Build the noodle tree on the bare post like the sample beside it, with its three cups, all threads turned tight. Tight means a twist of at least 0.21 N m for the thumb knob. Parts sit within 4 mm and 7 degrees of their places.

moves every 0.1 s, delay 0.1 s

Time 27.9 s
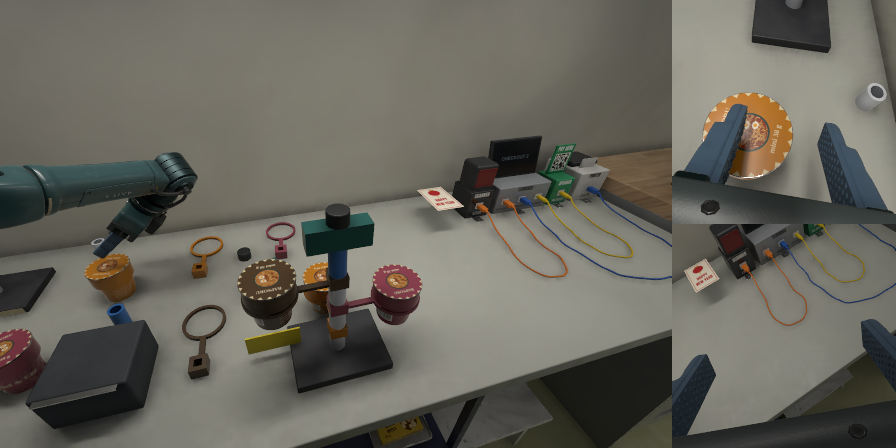C534 R612538317513557581599500484110e634537210 L387597372424564489485500599055e401541310 E514534

L550516508500498497500
L550519508500498497500
L548520507501498497500
L547520507501498497500
L540517507500499497500
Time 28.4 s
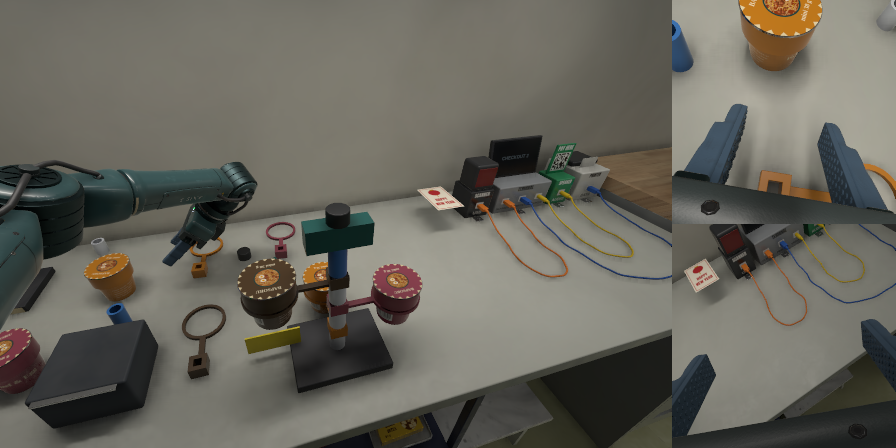C534 R612538317513557581599500484110e634537210 L415607376428568486481500598055e419545320 E514534

L531513505
L518508502500500499500
hold
hold
hold
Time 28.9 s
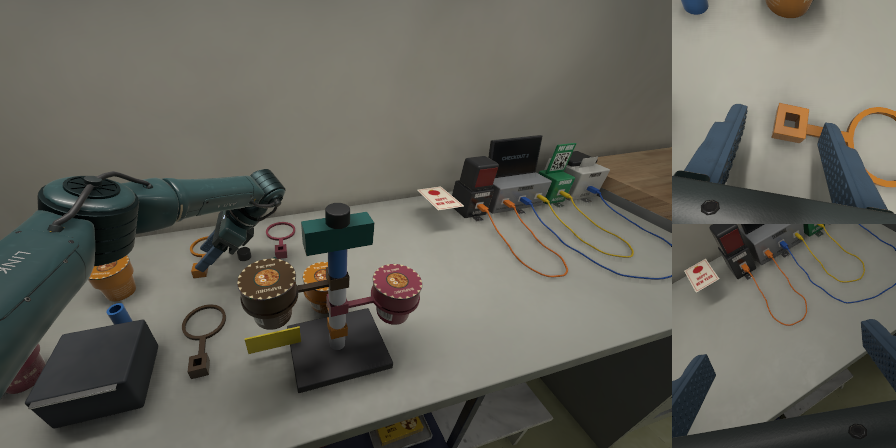C534 R612538317513557581599500484110e634537210 L426612378429569486480500598055e430550323 E514534

hold
hold
L499499501
hold
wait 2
L492507501501499500500
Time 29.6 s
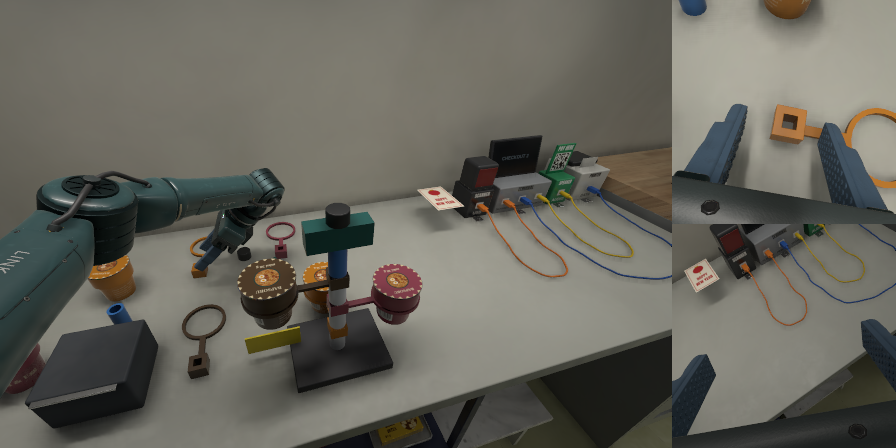C534 R612538317513557581599500484110e634537210 L426612378429569486481500598055e430550323 E514534

L485515502
L485520502
L490518502
L495511501
hold
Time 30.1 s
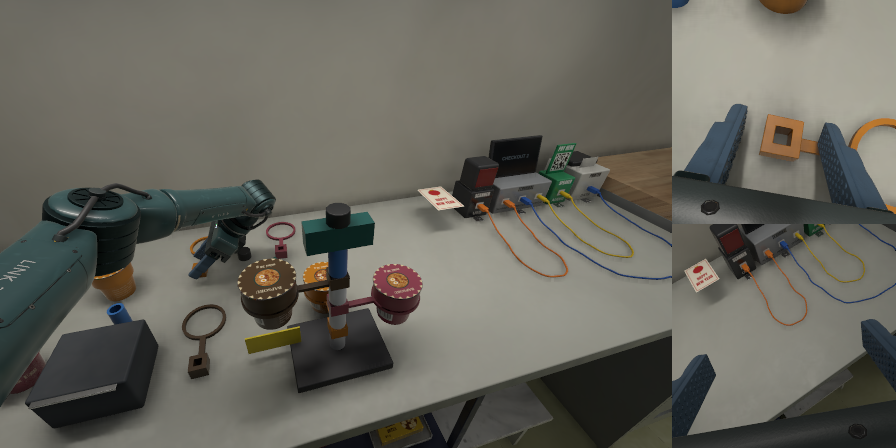C534 R612538317513557581599500484110e634537210 L420619379430569486480500598055e430554323 E514534

hold
hold
L500500500500499500460
L500500500500499500460
L501500500500500500460
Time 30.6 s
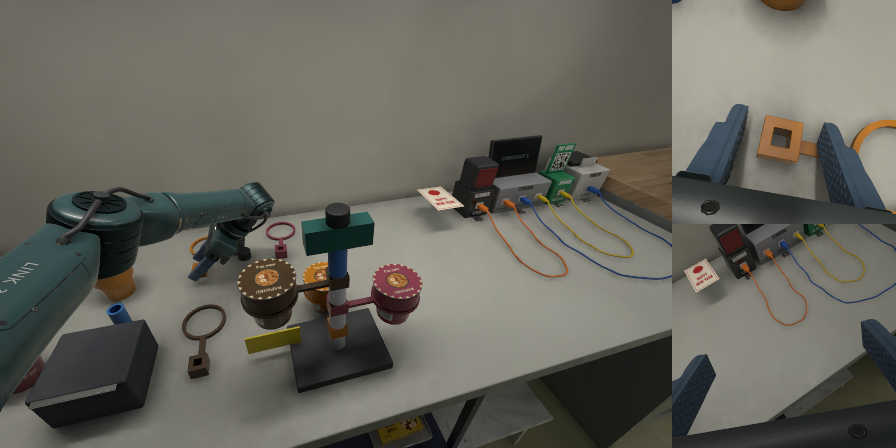C534 R612538317513557581599500484110e634537210 L419620379430569485479500598049e430555323 E514534

L501500500500501500460
L500500500500500500465
hold
hold
hold
L500493500500501500500
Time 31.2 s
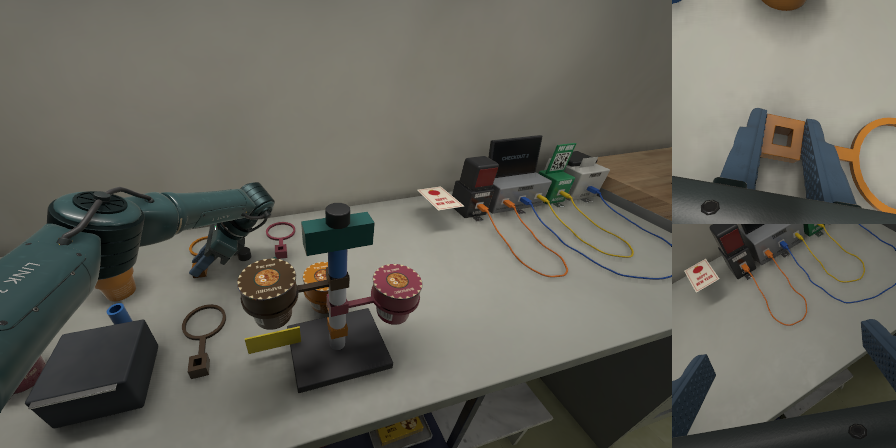C534 R612538317513557581599500484110e634537210 L420620379430569485479500598027e430555323 E514534

L500481500500502500500
L498469501500507500500
L496461502500515500500
L494457503500522500500
L493457504500526500500
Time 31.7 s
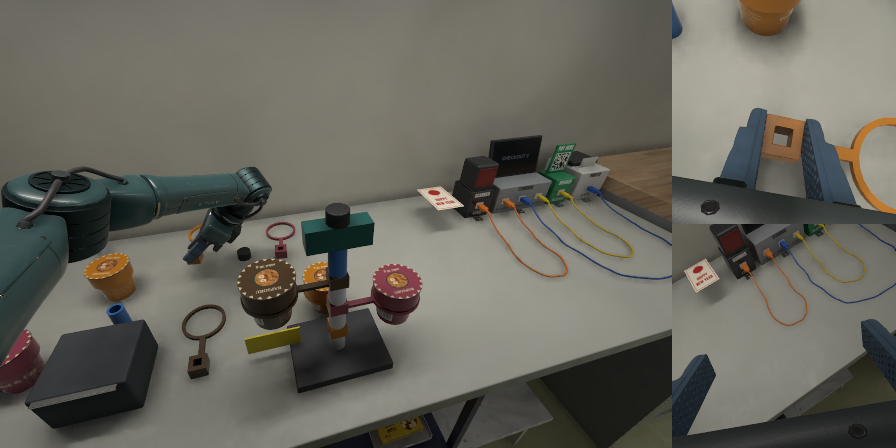C534 R612538317513557581599500484110e634537210 L419608379428570494491500600027e422546321 E514534

L494458504500528500500e464469481
L495459504500529500500
L496462504500526500500
L497469503500521500500
L499479502500514500500
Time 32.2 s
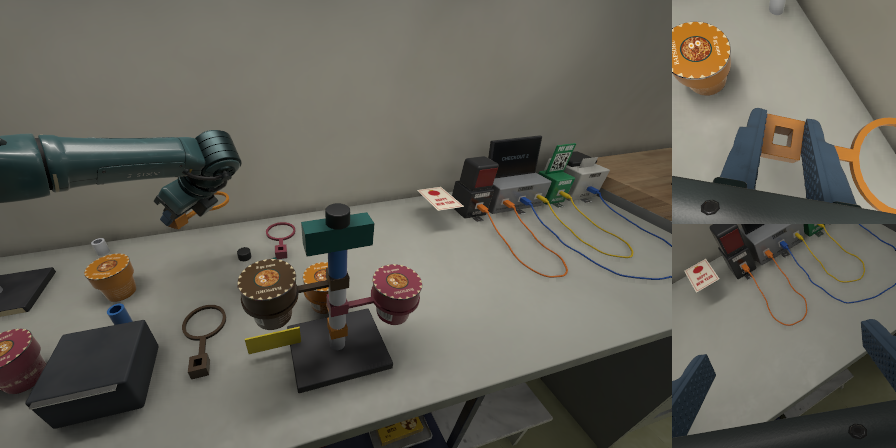C534 R612538317513557581599500484110e634537210 L416585382435570530542500591027e402532311 E514534

L500491501501506500500
hold
hold
hold
hold
B499501500
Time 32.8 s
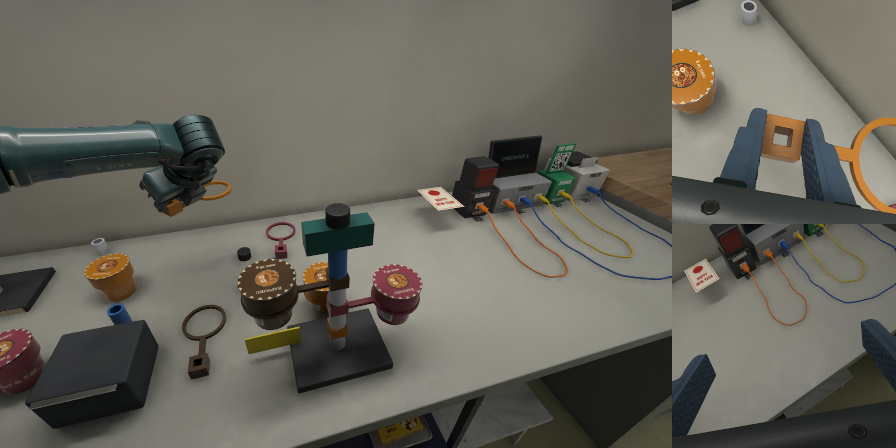C534 R612538317513557581599500484110e634537210 L416580382439570539553499585027e398530307 E514534

B497505500
B494510500
L498500500500500500500 B491516500
B488521500
B486524500
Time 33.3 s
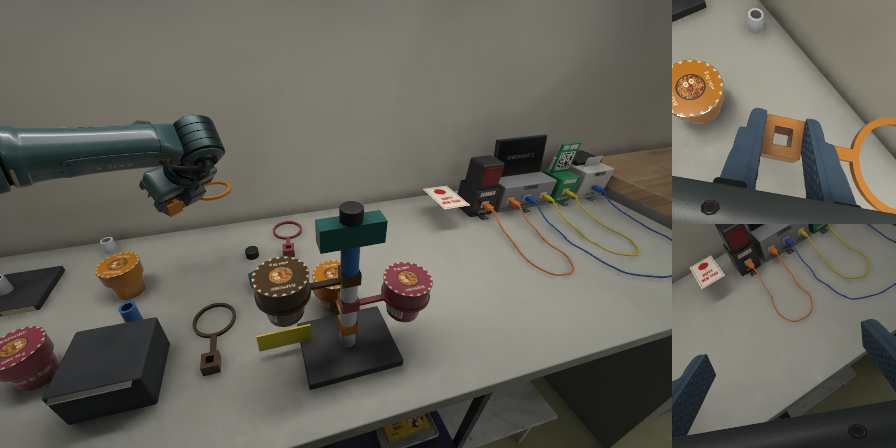C534 R612538317513557581599500484110e635537210 L415580382439569538553500585027e399530307 E514534

B484528500
L500500499 B482531500
B481533500
B480535500
B479536500
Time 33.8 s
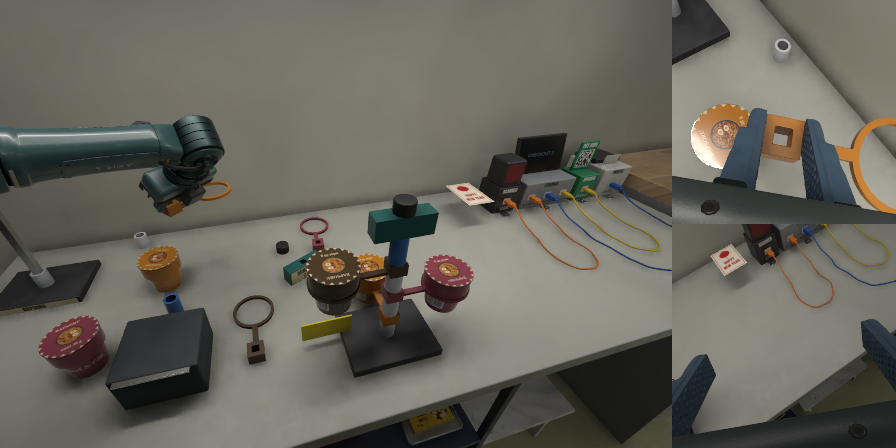C534 R612538317513557581599500484110e636537211 L415580382439570538553500585027e400530307 E514534

B479536500
B480535500
B481533500
B482530500
B484527500
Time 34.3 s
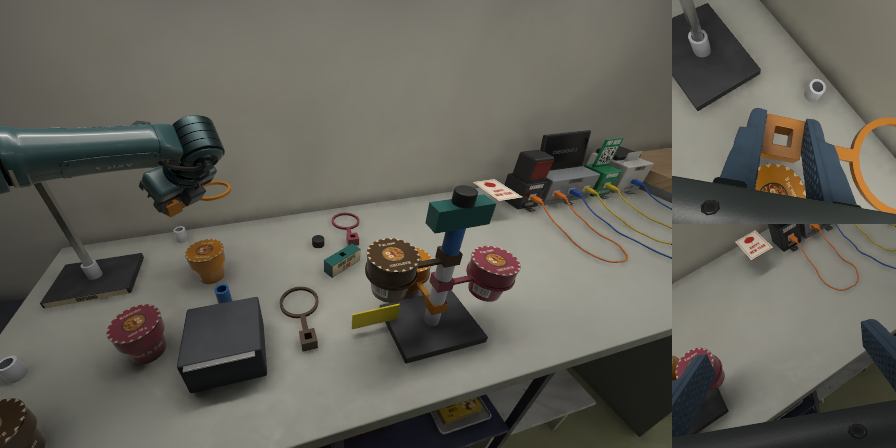C534 R612538317513557581599500484110e636537211 L415580382439570538553499585027e400530307 E514534

B486523500
B489520500
B492515500
B494510500
B497504500
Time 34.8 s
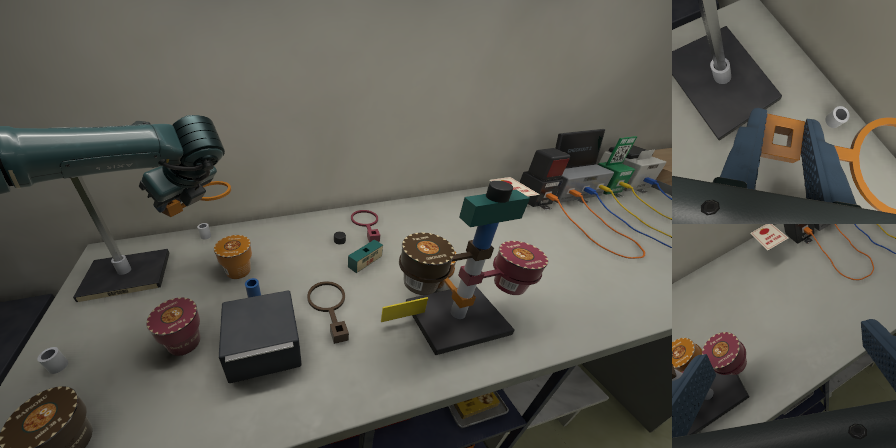C534 R612538317513557581599500484110e635537210 L416580382439570538553499585027e399530307 E514534

B499504500
B499509500
B498517500
B496524500
B496529500
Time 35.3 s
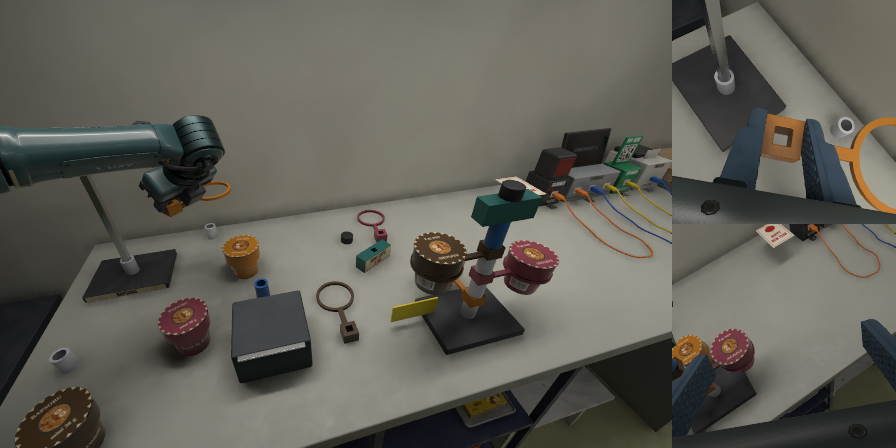C534 R612538317513557581599500484110e635537210 L415580382439569538553500585027e399530307 E514534

B496530500
B496529500
B496524500
B497518500
B498510500
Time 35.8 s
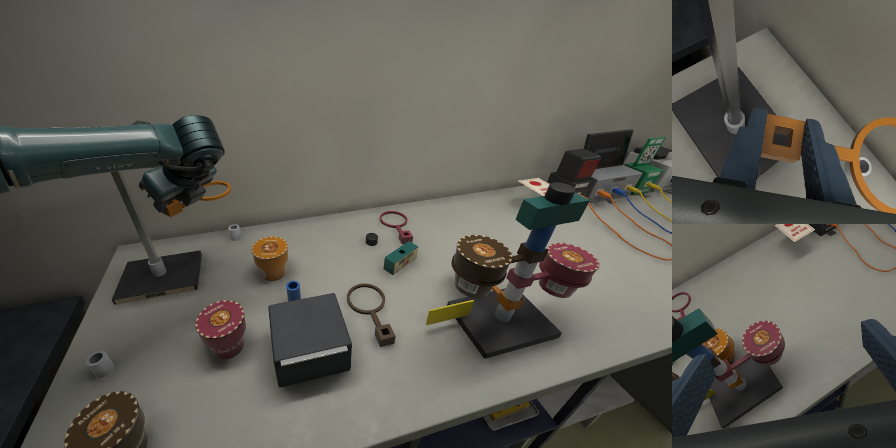C534 R612538317513557581599500484110e635537210 L416580382439570538553499585027e399530307 E514534

hold
hold
hold
hold
hold
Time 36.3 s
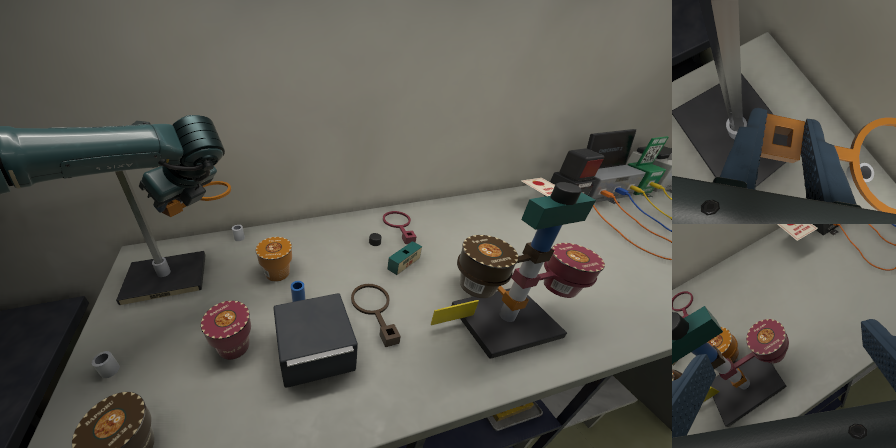C534 R612538317513557581599500484110e633537210 L415580382439570538553500585027e398530307 E514534

hold
hold
L504487509500508500500
L508474518500518500500
L512463524500524500500
L514457528501529500500
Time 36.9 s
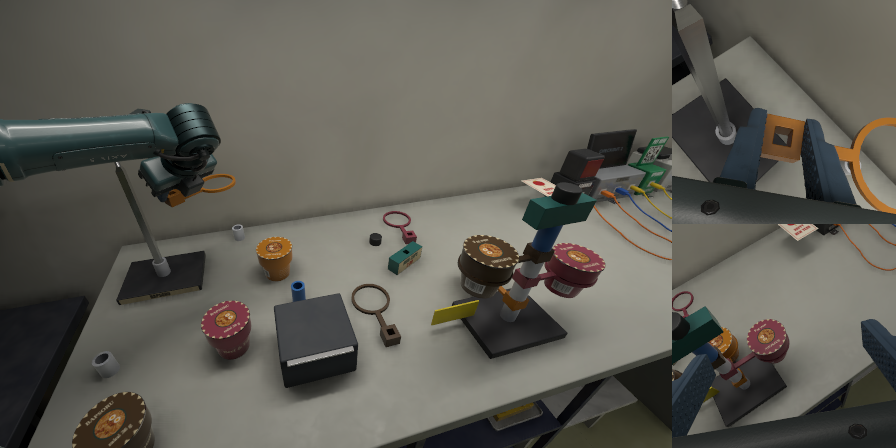C534 R612538317513557581599500484110e634537210 L417574386445570546564500577027e397529306 E514534

L515457528501531500500
L515461525501531500500
L516467521501531500500e495494493
L516472517501531500500e495495493
L515479511501531500500
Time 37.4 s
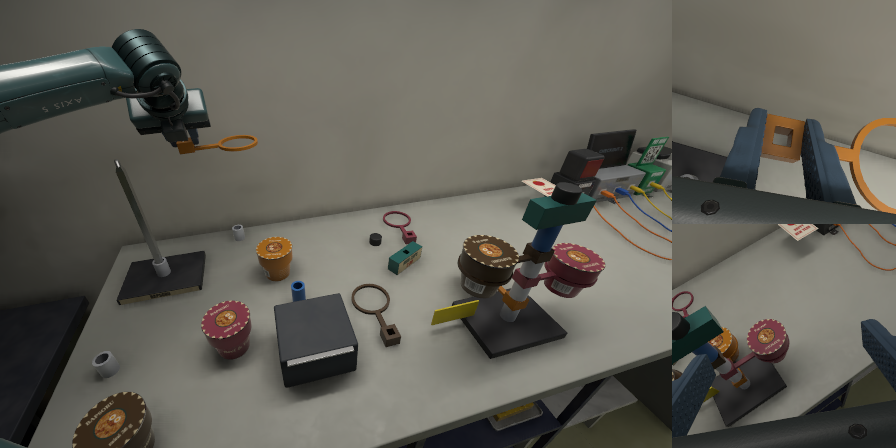C534 R612538317513557581599500484110e634537210 L425553400478570568595500530027e394524302 E514534

L514485507501532500500
L513492503501531500500
L512496499501531500500
L510498494501531501500
L507499490501532501500
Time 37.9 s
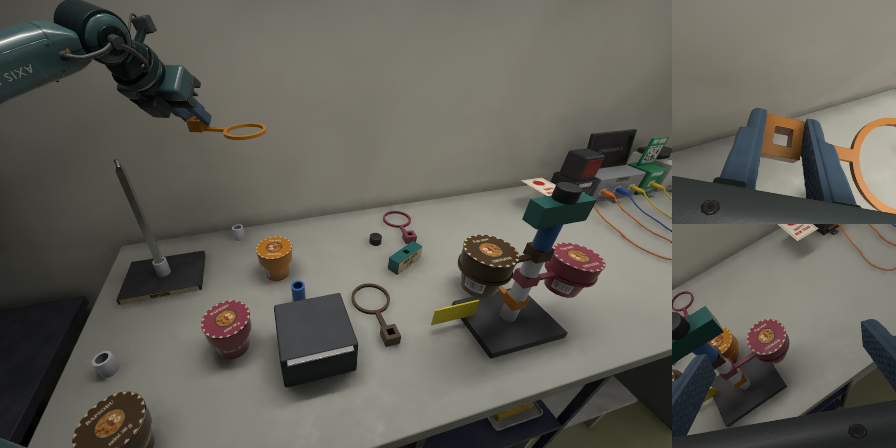C534 R612538317513557581599500484110e634537210 L433546403520569569596499472027e391527300 E514534

L501500486501531500500
L495500482501531500500
L486500476501532501500
L477500470501531501500
L467500467500529500500
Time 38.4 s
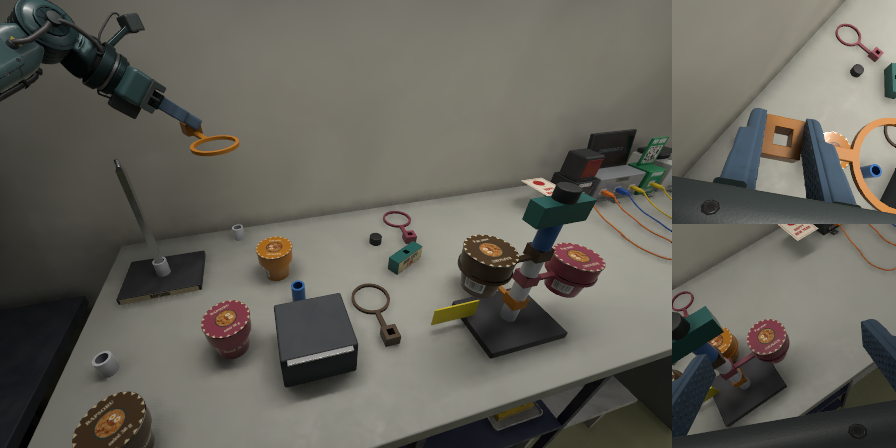C534 R612538317513557581599500484110e634537210 L432545395555569546564500423027e389531299 E514534

L461500469500525500500
L463500475500518501500
L470501481500512501500
L483501489500507501500
L494501497
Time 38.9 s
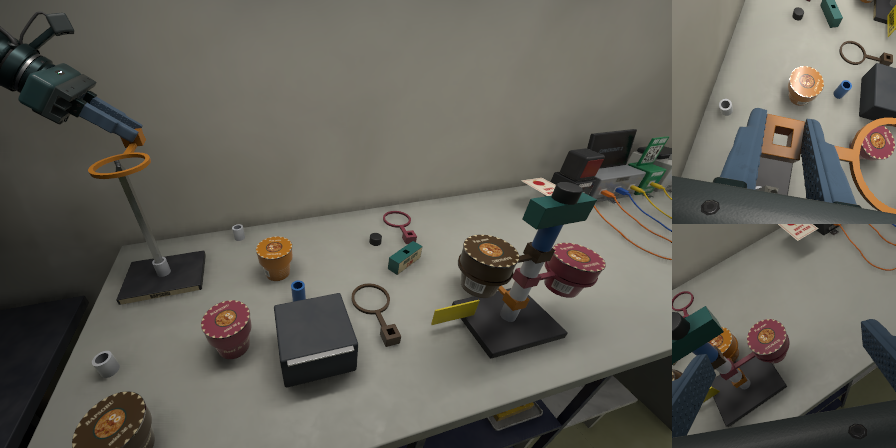C534 R612538317513557581599500484110e634537210 L413545379570569521528500404027e388532298 E514534

hold
hold
L500500500
hold
L497500499
L492501496500499500500
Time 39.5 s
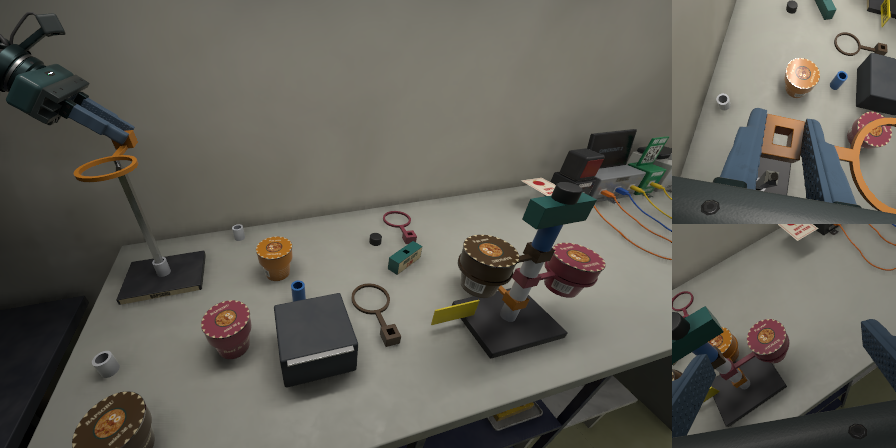C534 R612538317513557581599500484110e634537210 L412546379570569519526500404027e389532299 E514534

L487501495
L486501495500499500500
L490505496
L496511498e495503494
L499515500e495502493
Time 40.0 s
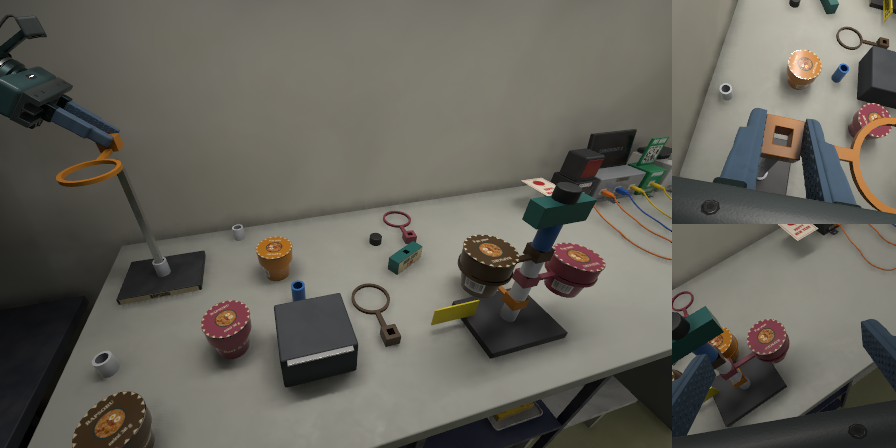C534 R612538317513557581599500484110e634537210 L406547376569569520528500404027e387533297 E514534

L500515500e496506495
L500512500e497505497
L500505500
L500501500
hold
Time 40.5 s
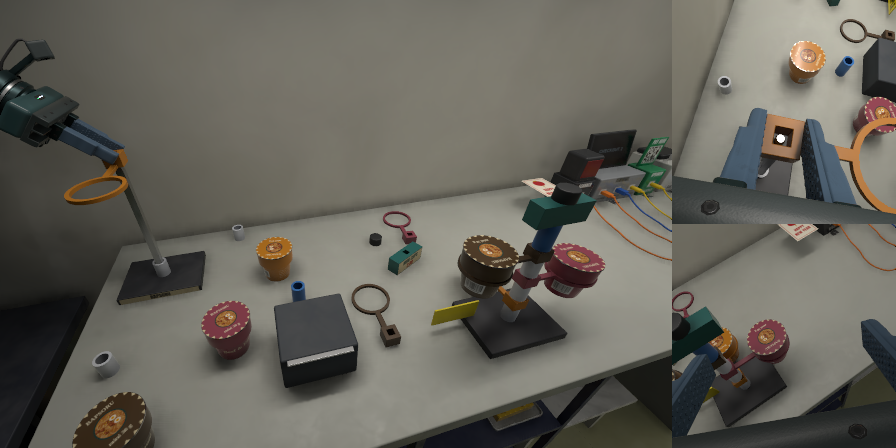C534 R612538317513557581599500484110e634537210 L406553376569569520528500404027e385535295 E514534

hold
hold
hold
L501500500
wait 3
L500506499
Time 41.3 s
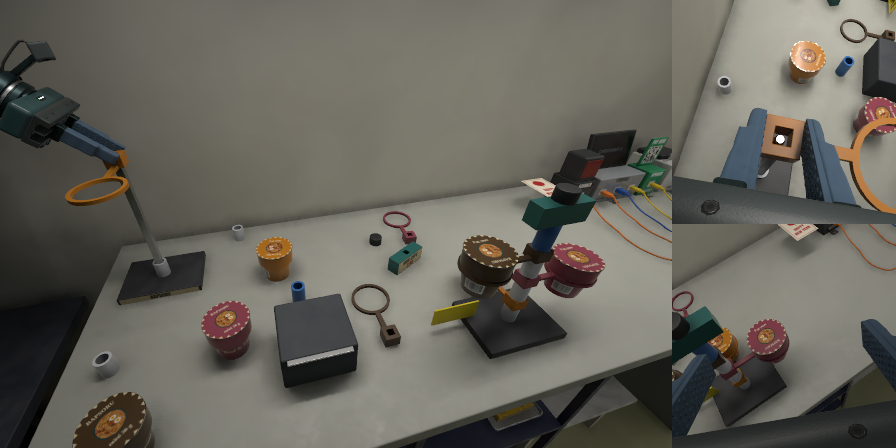C534 R612538317513557581599500484110e634537210 L406553376569569520528500404027e385535294 E514534

L500515500
L500526500
L500536500
L500543500
L500548500
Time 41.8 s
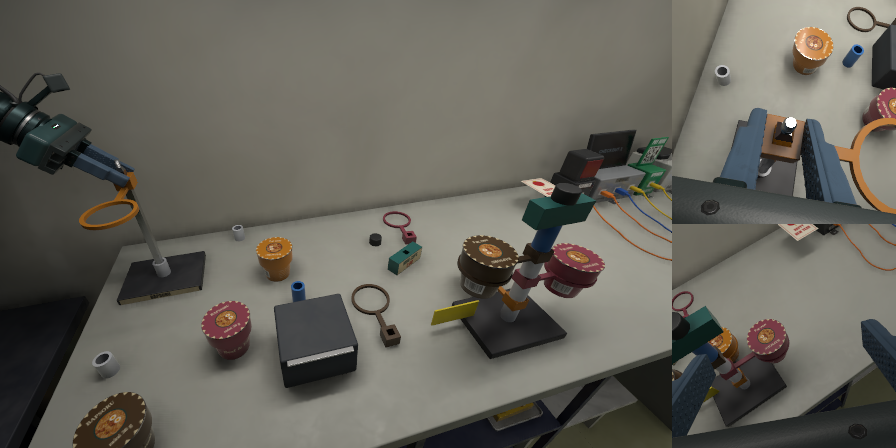C534 R612538317513557581599500484110e634537210 L406567376569569520528500404027e383539293 E514534

L500548500500499500500
L500548500
L500549501
L500548501
L500543501
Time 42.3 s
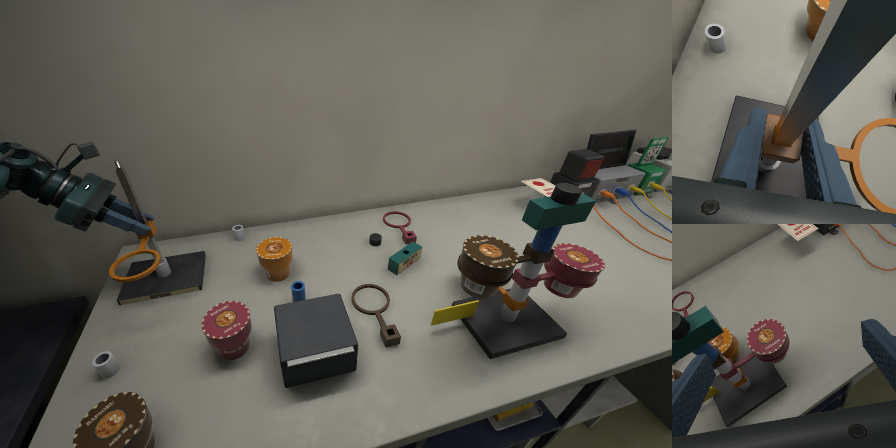C534 R612538317513557581599500484110e634537210 L406594376569569520528500404027e382546291 E514534

L500535501
L500526501
L500517501
L500508500
hold
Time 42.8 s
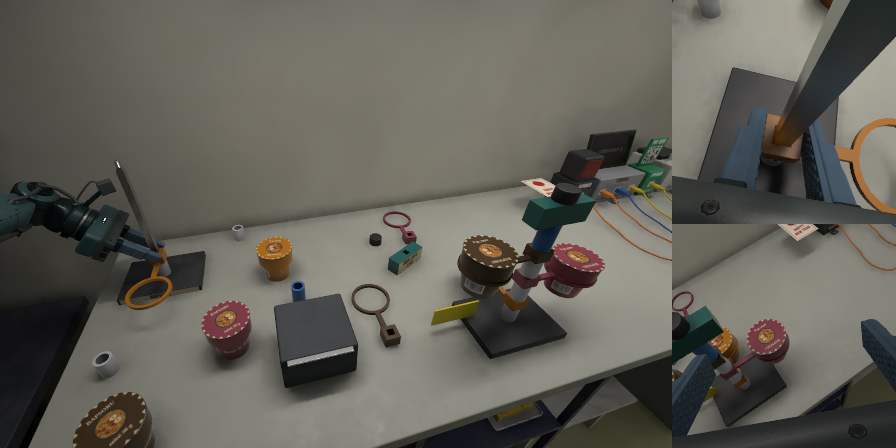C534 R612538317513557581599500484110e634537210 L406609376569569520528500404027e384552294 E514534

hold
L500499501500500500527
hold
hold
hold
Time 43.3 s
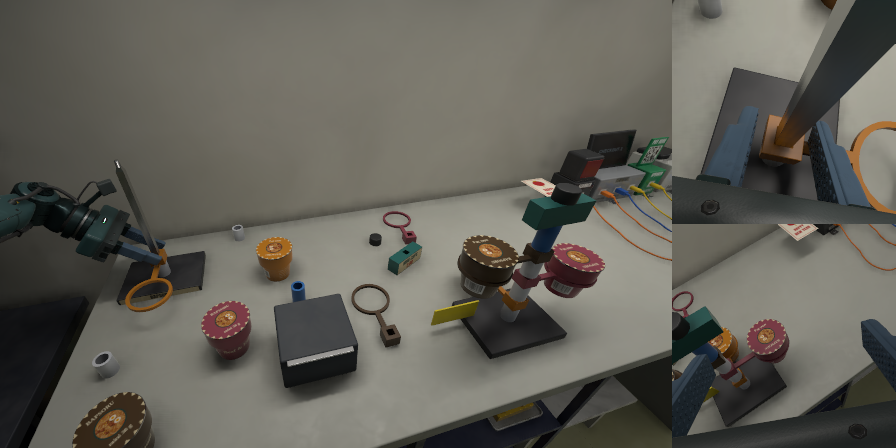C534 R612538317513557581599500484110e634537210 L406609376569569520528500404044e384552294 E514534

hold
hold
L494497498
L483492495
L475489493
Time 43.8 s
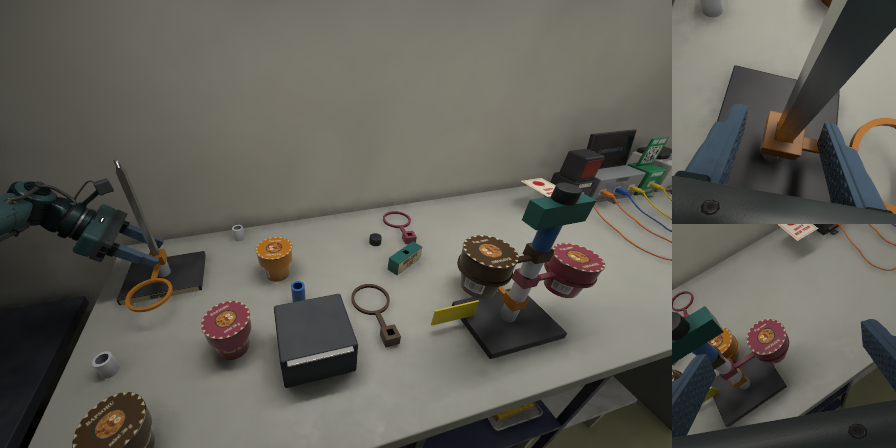C534 R612538317513557581599500484110e634537210 L404608376569569520528500404054e384552294 E514534

L474488492
L480491494
L490496497
hold
hold
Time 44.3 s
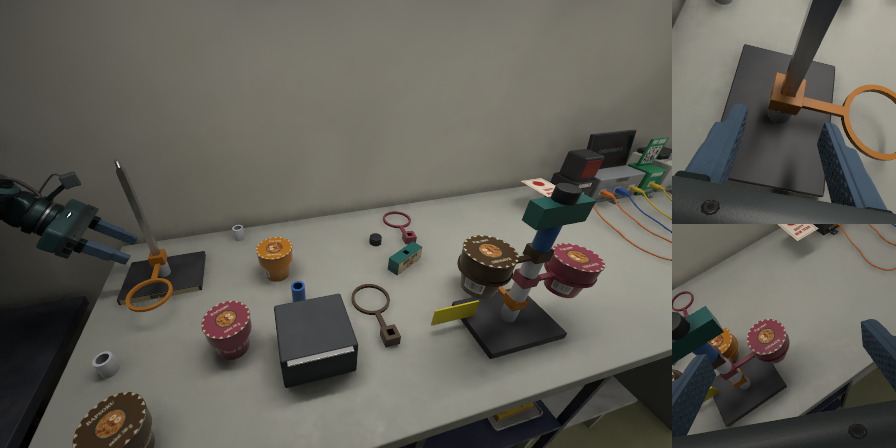C534 R612538317513557581599500484110e634537210 L395603373569569520528500404054e383551293 E514534

L500500500
L501498501
L506489504499500498500
L513477507498500495500e504492507
L521460510496499493500
L528446511494499492500
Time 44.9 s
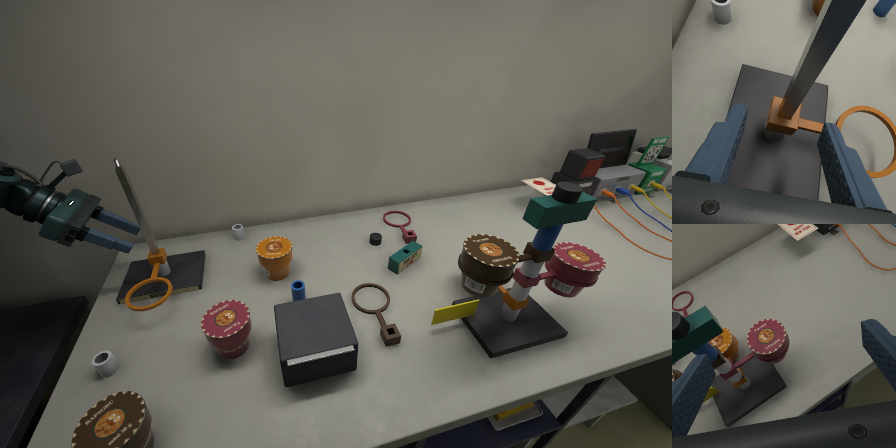C534 R612537317513557581599500484110e634537210 L398595375572566519528496404054e384548294 E514534

L530441509492499492500
L528441506491499493500
L526440503488497494500
L524440501485494496500
L522445500482489500500
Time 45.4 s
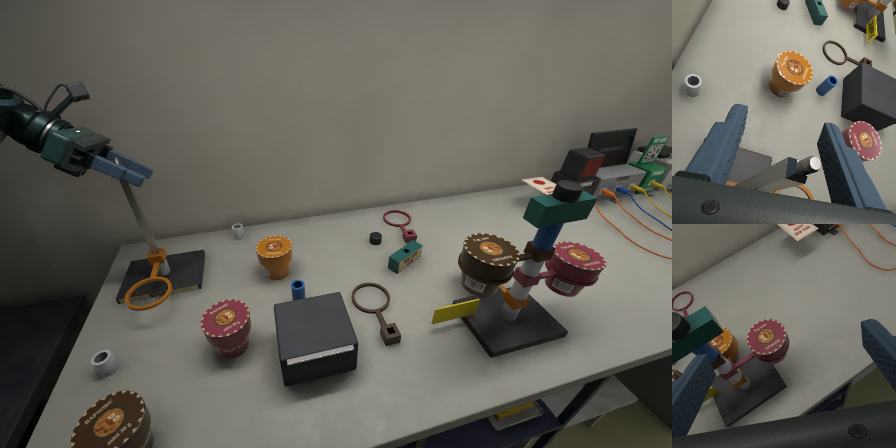C534 R612537317513557581599500484110e634537210 L414562379580559511532475408054e389539300 E514534

L519453502480484503500
L514467507480478506500
L509480512480473508500e504479499
L503493518483470509500
L500503523487467510500
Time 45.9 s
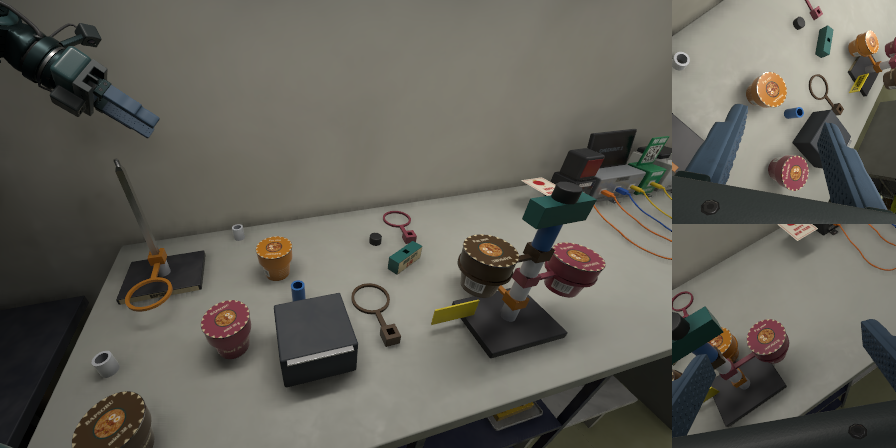C534 R612538317513557581599500484110e634538210 L421543383568572518566452442054e393528302 E514534

L496513528492466511500
L492519532496466511500
L488525536501466512500
L487531538505467514500
L488539540511470516500
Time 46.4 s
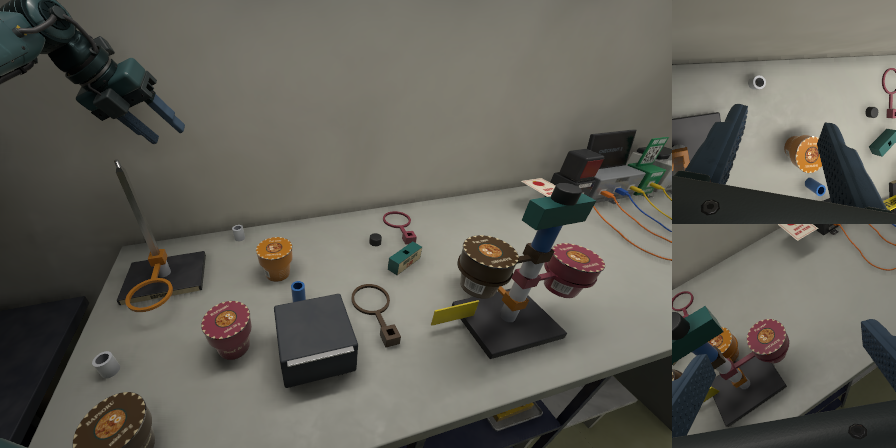C534 R612538317513557581599500484110e634537210 L417553400529585545595468500054e395524303 E514534

L490545540517476517500
L499551533520486517500e505509507
L511555524520496516500
L522557513516505512500e502522506
L528558503512511509500e500528506
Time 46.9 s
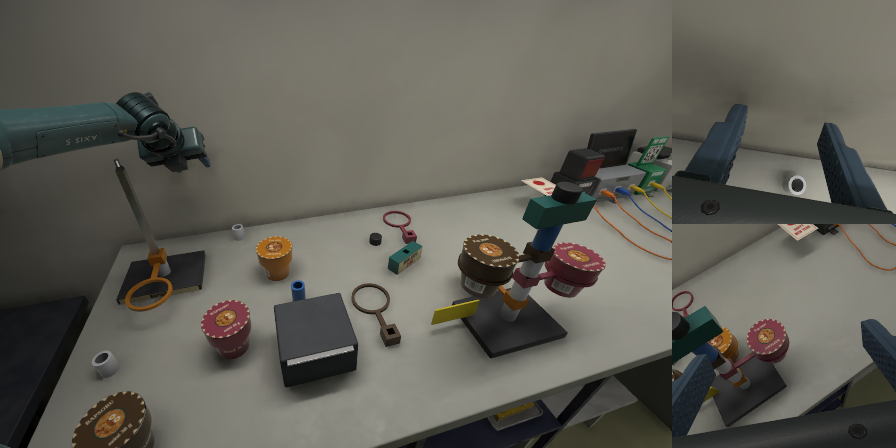C534 R612538317513557581599500484110e634537210 L417578418490567574598493520054e398528306 E514534

L530558493509514506500e498528503
L530553486506515504500e497526501
L524541485503512502500e497519499
L517528488501508501500
L508515493500505500500
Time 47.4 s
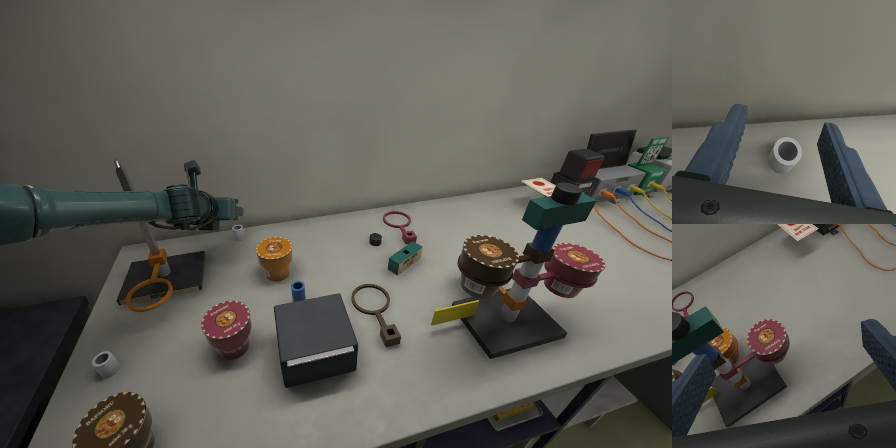C534 R612538317513557581599500484110e634537210 L433606413504557582600500495054e398542308 E514534

hold
L500500500
hold
L500501501
L501508503
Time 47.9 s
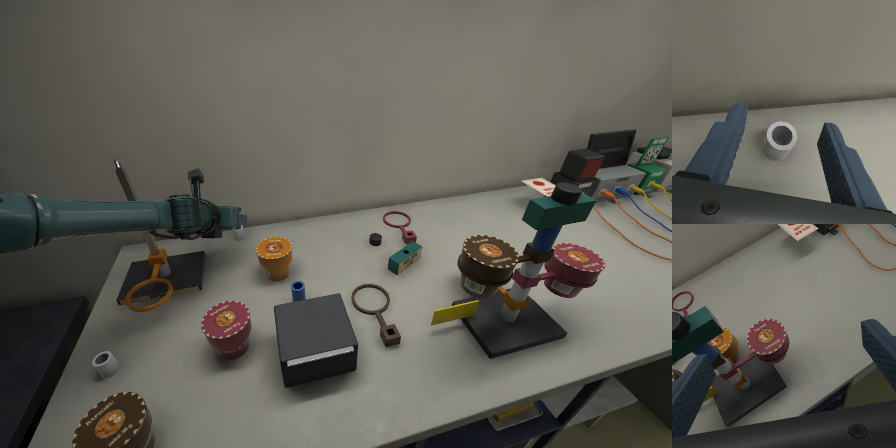C534 R612538317513557581599500484110e634537210 L434608412506557582600500492054e397544308 E514534

L502516506500499501500
L502521508
L502522508
L502520505
L501516503
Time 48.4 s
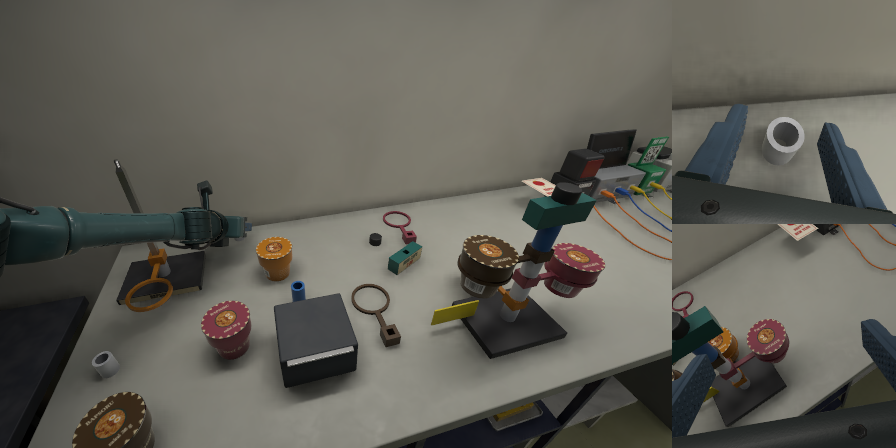C534 R612538317513557581599500484110e634537210 L435618415505557582600501493054e402550311 E514534

L500509501
hold
L500500500
hold
L500500500500500500460
L500500500500500500460
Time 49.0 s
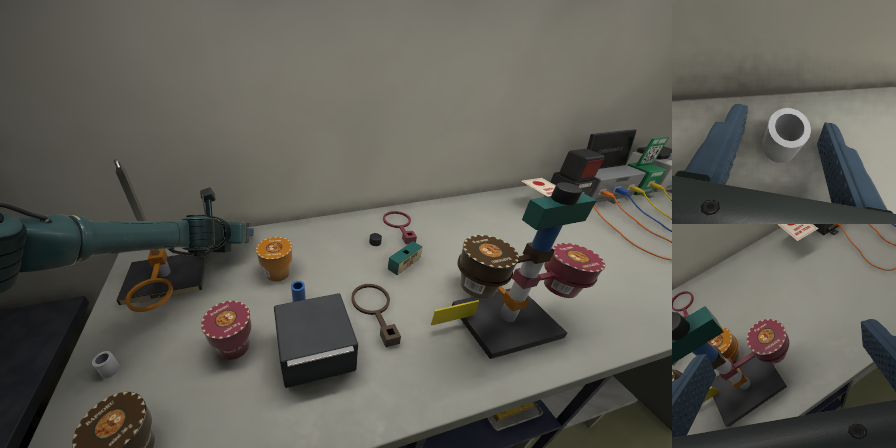C534 R612538317513557581599500484110e634537210 L435621415505557582600501493054e403553312 E514534

L500500500500500500460
L500500500500500500460
L500500500500500500465
hold
L500498500
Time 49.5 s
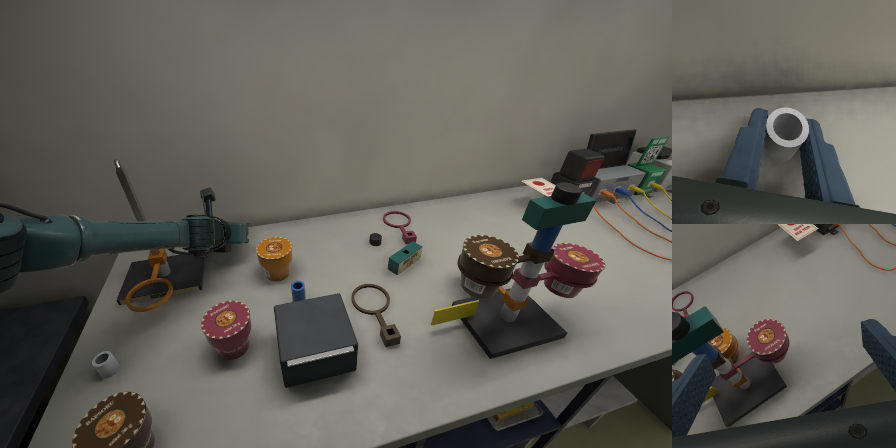C534 R612538317513557581599500484110e634537210 L435621415505557582600501493026e403553312 E514534

L500487500
L498474498500498499500e493480497
L494464494499492499500
L490459490499487500500
L489459487499484500500
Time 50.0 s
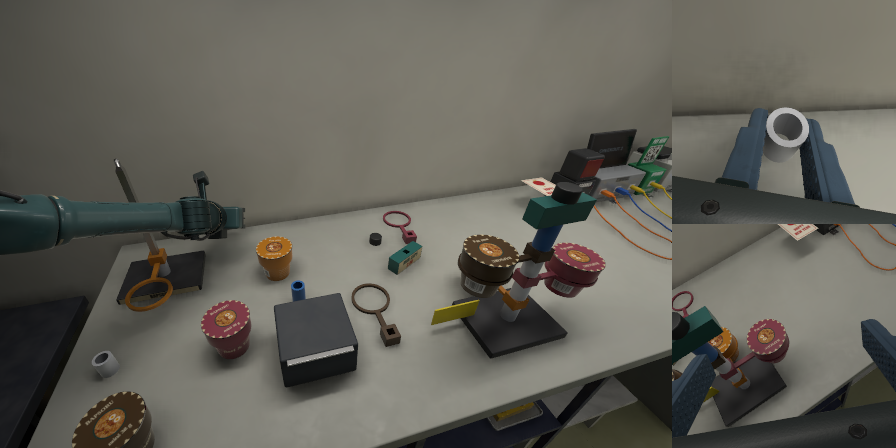C534 R612538317513557581599500484110e634537210 L434609414499557582600500501026e401546310 E514534

L487460486500483500500
L486461486500482500500e495483495
L486461486499482500500e498483497
L487460485499482501500e499484497
L487460484500482501500e501486499
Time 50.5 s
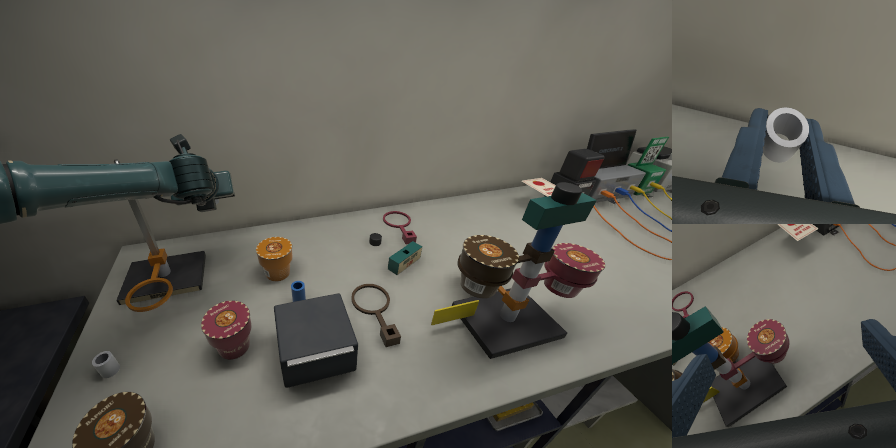C534 R612538317513557581599500484110e634537210 L426587406473558577594500534026e396537307 E514534

L487461485500482500500e503485500
L487460485500481500500e505485501
L487460485499482500500e507484502
L487460484499482500500
L487461484500482501500
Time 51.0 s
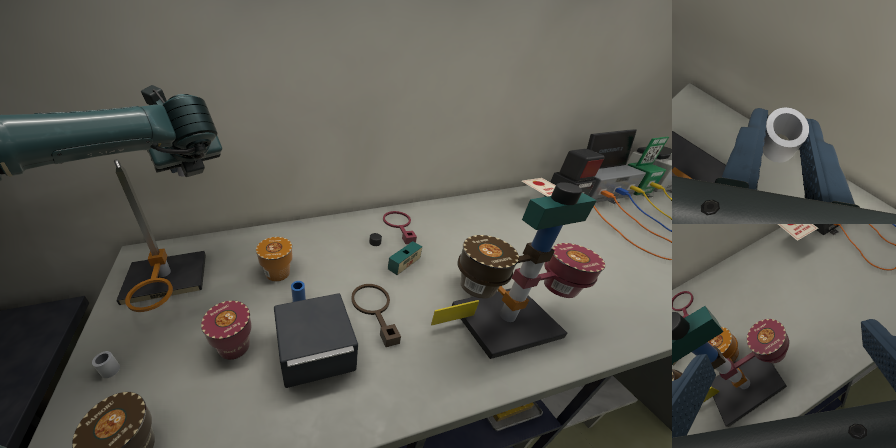C534 R612538317513557581599500484110e634537210 L419564397449558563577500563026e397528306 E514534

L488461484500482501500
L490467487500485500500
L492474489500488500500
L496486494500493500500
L499496498
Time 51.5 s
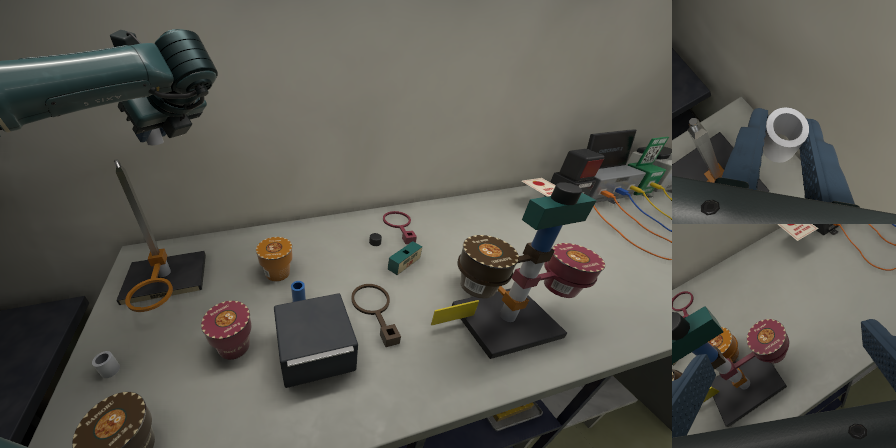C534 R612538317513557581599500484110e634537210 L414547390433558547557500582026e402521307 E514534

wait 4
L499501501
hold
hold
hold
L493500492
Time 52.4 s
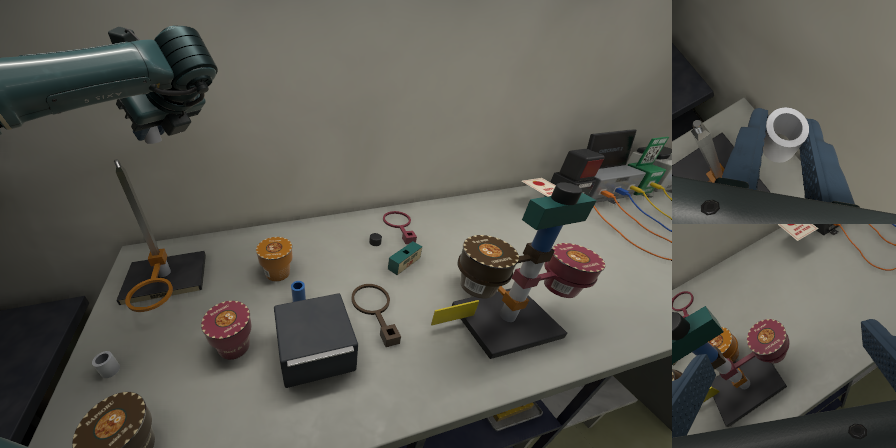C534 R612538317513557581599500484110e634537210 L413547390433558546556500583026e402521307 E514534

L486500485500500501500
L481500481
L480501480
L481501481
L483502483e484502484
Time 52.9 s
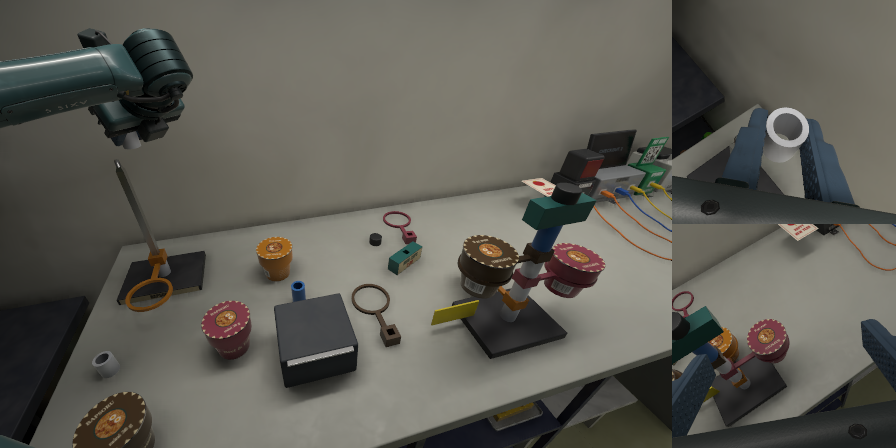C534 R612538317513557581599500484110e634537210 L406547382432557546556500583026e394523301 E514534

L490506490e490502490
L497511497
L500514500
L500514500
L500513500
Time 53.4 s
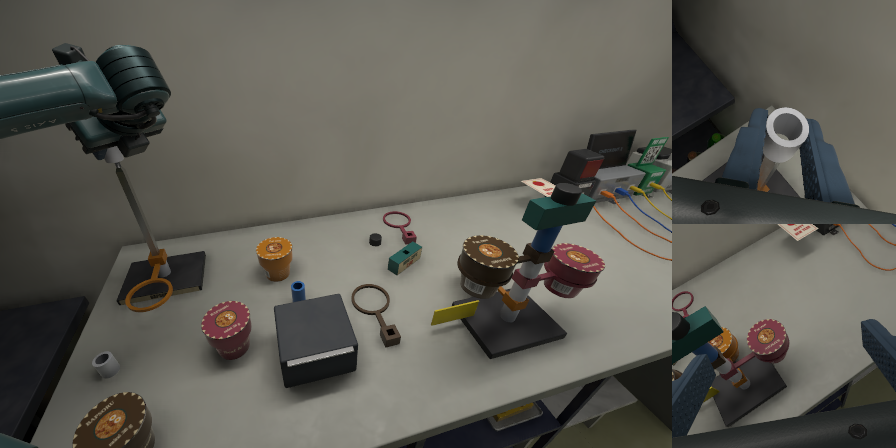C534 R612538317513557581599500484110e634537210 L402551377432557546556500583026e388526296 E514534

L500512500
L500508500
hold
hold
hold
